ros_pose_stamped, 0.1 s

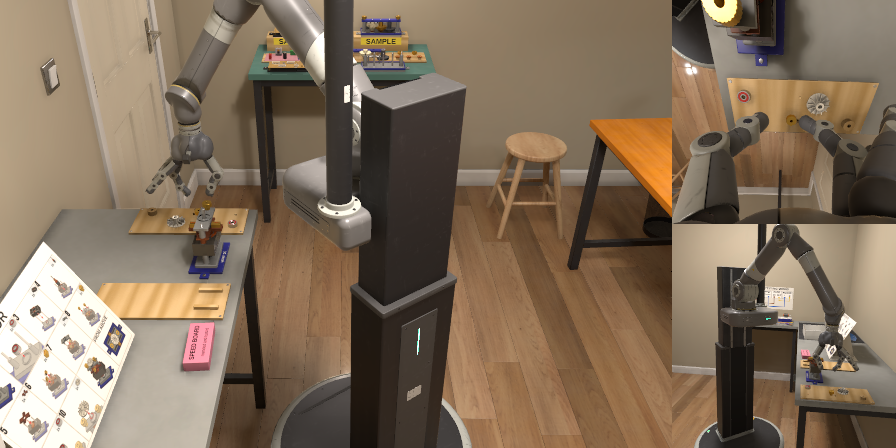R 537 220 950, -1 1 -100, 60 80 0, 41, tips 0 -33 176, 30 125 157, 0 31 178, -30 124 157. Base. Camera -1010 834 1863, 69 -49 -54, -58 -82 -1
pose: {position: {x: 0.5370, y: 0.2196, z: 0.9497}, orientation: {x: -0.319, y: -0.948, z: -0.003, w: 0.006}}
gripper: {position: 0.0409}
thumb: {thumb_x: 0.0000, thumb_y: -0.0331, thumb_z: 0.1762}
index: {index_x: 0.0303, index_y: 0.1248, index_z: 0.1567}
middle: {middle_x: 0.0000, middle_y: 0.0312, middle_z: 0.1782}
ring: {ring_x: -0.0303, ring_y: 0.1244, ring_z: 0.1569}
base: {forward: 0.0000, left: 0.0000, turn_left: 0.000}

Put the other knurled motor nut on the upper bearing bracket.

pose: {position: {x: 0.5708, y: 0.2119, z: 0.9186}, orientation: {x: -0.205, y: -0.979, z: -0.011, w: 0.001}}
gripper: {position: 0.0408}
thumb: {thumb_x: 0.0000, thumb_y: -0.0323, thumb_z: 0.1761}
index: {index_x: 0.0303, index_y: 0.1251, index_z: 0.1565}
middle: {middle_x: 0.0000, middle_y: 0.0313, middle_z: 0.1781}
